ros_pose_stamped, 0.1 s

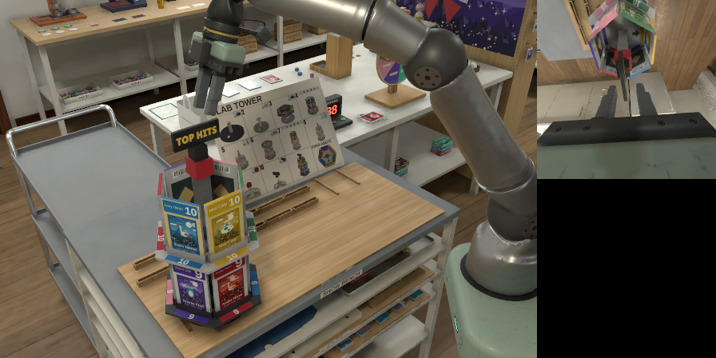R 644 37 1353, 24 24 -94, -72 70 0, 30. Base. Camera 389 890 1741, 14 -84 -53, -99 -15 -2
pose: {position: {x: 0.6438, y: 0.0366, z: 1.3530}, orientation: {x: -0.383, y: 0.907, z: 0.066, w: 0.160}}
gripper: {position: 0.0301}
base: {forward: 0.0000, left: 0.0000, turn_left: 0.000}

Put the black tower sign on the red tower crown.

pose: {position: {x: 0.6063, y: 0.0427, z: 1.3687}, orientation: {x: -0.384, y: 0.907, z: 0.066, w: 0.161}}
gripper: {position: 0.0601}
base: {forward: 0.0001, left: 0.0000, turn_left: 0.000}
